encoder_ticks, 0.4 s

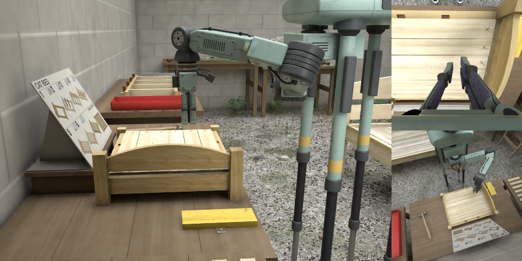R joints -81 105 71 122 -114 -98 -45, 581 106 215, -2 0 -100, 0 100 0, 16. Torso joints 598. Base. Camera 645 1261 489, -7 -96 -26, -100 8 -1
1124,3247,2855,3441,754,934,1532,16,598,0,0,2048

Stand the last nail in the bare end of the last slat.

941,3231,2844,3448,761,918,1706,16,597,0,0,2048
